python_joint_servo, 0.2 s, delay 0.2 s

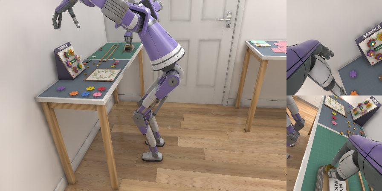R joints 93 108 -92 95 136 -66 -103, 269 -486 875, -1 0 -100, 33 95 -1, 3, tips 14 34 124, 16 60 125, 6 44 74, -10 40 66. L joints 45 107 17 123 101 -78 37, 398 326 1179, 0 0 -100, -100 0 0, 96, tips 15 12 123, 21 -106 124, 4 -106 125, -13 -107 122. Torso joints 408. Base. Camera -210 1368 1346, 17 -86 -48, -98 -17 -5
right.servo_j([1.616, 1.883, -1.612, 1.664, 2.382, -1.153, -1.800])
right.gripper.move(0.003)
right.move_thumb(0.014, 0.034, 0.124)
right.move_index(0.016, 0.060, 0.125)
right.move_middle(0.006, 0.044, 0.074)
right.move_ring(-0.010, 0.040, 0.066)
left.servo_j([0.780, 1.859, 0.295, 2.150, 1.762, -1.366, 0.651])
left.gripper.move(0.096)
left.move_thumb(0.015, 0.012, 0.123)
left.move_index(0.021, -0.106, 0.124)
left.move_middle(0.004, -0.106, 0.125)
left.move_ring(-0.013, -0.107, 0.122)
torso.move(0.408)
base.move(0.000, 0.000, 0.000)

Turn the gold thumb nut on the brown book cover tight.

right.servo_j([1.526, 2.084, -1.661, 1.919, 2.435, -0.600, -1.318])
right.gripper.move(0.005)
right.move_thumb(0.016, 0.033, 0.124)
right.move_index(0.015, 0.062, 0.126)
left.servo_j([0.773, 1.867, 0.300, 2.148, 1.765, -1.360, 0.652])
